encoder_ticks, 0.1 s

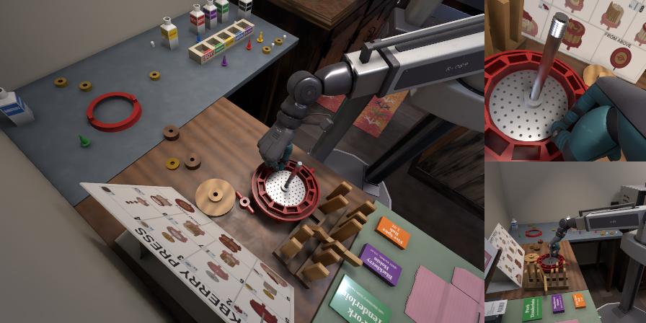R joints 61 75 48 27 -59 -37, 394 -430 70, -4 27 -96, 86 -48 -17, 0, tips 25 47 114, 17 56 121, 7 32 76, -8 29 71, -18 29 63. Torso joints 718. Base. Camera 774 -471 641, -53 -9 -85, -33 94 10
2738,2898,48,2353,1379,1625,0,25,47,114,17,56,121,7,32,76,-8,29,71,-18,29,63,718,0,0,2048

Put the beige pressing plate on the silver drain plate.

2752,2898,50,2354,1374,1611,0,17,41,118,17,53,121,7,32,76,-9,29,69,-17,29,65,717,0,0,2048
